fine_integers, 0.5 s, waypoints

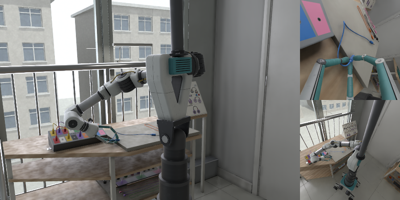R 468 -50 28, -23 -80 -55, -91 -3 42, 7, tips 0 -8 199, 14 9 199, -5 3 199. Base. Camera -628 870 533, 65 -74 -18, -75 -66 -1
46751,-5049,2751,17238,-13484,4406,748,0,-789,19869,1407,874,19918,-499,326,19861,0,0,0

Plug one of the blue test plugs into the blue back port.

48163,-4211,9662,18262,-15932,4556,0,0,112,19563,53,-22,19458,699,-373,19362,13,0,-1
